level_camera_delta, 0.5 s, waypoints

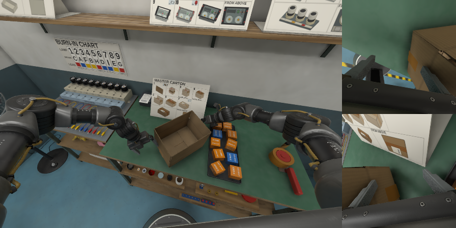R 209 666 548, -57 75 34, 81 42 41, 109. L -136 663 352, 36 93 -1, 90 -35 25, 109. Base. Head -5 47. Camera 759, 0 73 69, 100 0 0

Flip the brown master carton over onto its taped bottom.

R505508522507500505501 L479509504503500501501 B500500500 E499500
